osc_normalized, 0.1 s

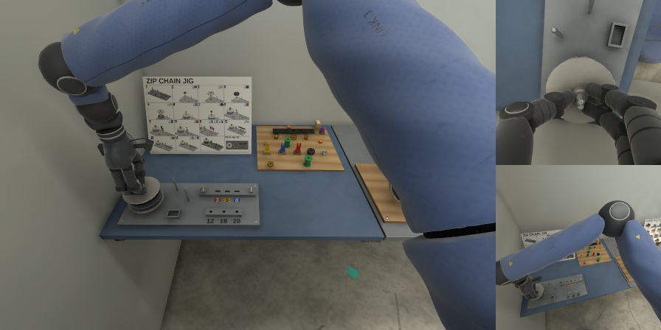R 620 280 97, 1 -1 -100, -100 1 -1, 11, tips 0 -17 176, 15 17 177, -15 15 177. Base. Head -5 43. Camera 139 -8 594, 73 -7 -68, -9 -100 0

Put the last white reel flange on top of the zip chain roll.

[0.000, 0.000, 0.006, 0.000, 0.000, 0.000, 0.87, 0.000, -0.016, 0.003, 0.000, 0.016, 0.003, 0.000, 0.013, 0.003, 0.000, 0.000, 0.000, 0.000, 0.000]
